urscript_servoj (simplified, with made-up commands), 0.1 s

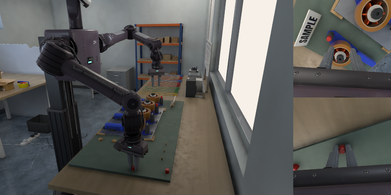R joints 91 55 -125 82 -56 6 41, 489 -389 27, 0 0 -100, -97 24 0, 15. L joints 123 63 -133 109 -72 9 -109, 441 336 178, 0 -1 -100, -88 -48 1, 36. Torso joints 793. Base. Camera 698 -1017 551, -22 92 -32, 97 23 -1
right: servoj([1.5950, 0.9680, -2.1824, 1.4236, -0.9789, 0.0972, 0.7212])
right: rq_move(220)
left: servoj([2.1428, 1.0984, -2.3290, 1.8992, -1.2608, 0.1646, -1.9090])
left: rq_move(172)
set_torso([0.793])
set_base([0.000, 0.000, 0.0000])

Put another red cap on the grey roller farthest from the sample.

right: servoj([1.6068, 0.9751, -2.1799, 1.4333, -0.9910, 0.0967, 0.7211])
right: rq_move(255)
set_base([0.000, 0.000, 0.0004])
